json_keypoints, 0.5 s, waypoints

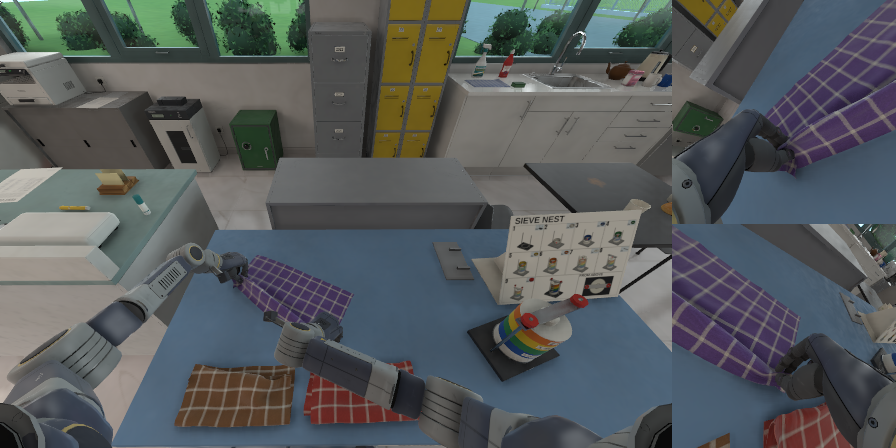R 395 45 830, -5 4 -100, 84 -54 -7, 0, tips 16 44 122, 22 58 126, 5 58 126, -13 50 122, -28 51 109. L 595 332 829, -5 3 -100, -84 53 6, 0, tips 18 -43 125, 22 -54 127, 7 -51 127, -13 -47 122, -28 -49 109. Base. Head 0 44. Camera 116 2 1561, 72 0 -70, 0 -100 0
{"right": {"points": [401.0, 40.1, 949.6, 386.2, 49.9, 830.6, 403.0, 39.2, 829.2], "thumb": [16.3, 44.3, 122.2], "index": [21.7, 58.4, 126.4], "middle": [4.6, 58.2, 126.2], "ring": [-12.8, 49.7, 121.7], "little": [-28.0, 51.5, 109.4]}, "left": {"points": [600.5, 328.2, 949.1, 586.1, 337.3, 829.9, 603.0, 326.6, 828.7], "thumb": [18.2, -42.8, 124.7], "index": [22.3, -54.5, 126.8], "middle": [7.1, -51.2, 126.9], "ring": [-12.7, -47.0, 122.1], "little": [-28.0, -49.2, 109.3]}, "base": [0.0, 0.0, 0.000], "head": [0.001, 0.769]}

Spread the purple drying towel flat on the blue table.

{"right": {"points": [393.5, 45.4, 948.6, 381.1, 52.7, 828.3, 409.0, 35.1, 828.9], "thumb": [15.0, 30.7, 124.8], "index": [20.7, 59.5, 125.3], "middle": [4.2, 59.3, 125.3], "ring": [-12.8, 60.0, 121.6], "little": [-28.0, 62.1, 109.3]}, "left": {"points": [592.9, 332.5, 948.3, 581.3, 339.7, 828.0, 608.7, 322.7, 828.7], "thumb": [14.0, -30.1, 124.3], "index": [20.4, -61.9, 124.4], "middle": [3.4, -62.8, 124.6], "ring": [-12.7, -60.1, 120.9], "little": [-27.0, -61.5, 109.3]}}
